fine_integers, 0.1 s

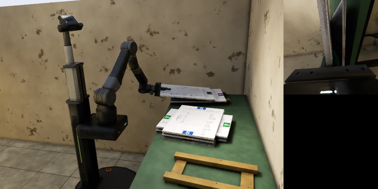R 429 462 923, 98 16 -11, -11 -2 -99, 10. Base. Camera 777 -1440 1562, -28 90 -33, 96 28 -6
42947,46221,92274,-13655,11616,-10439,1014,0,0,0

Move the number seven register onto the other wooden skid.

42992,46251,93572,-13669,11620,-10440,22,-5,3,1
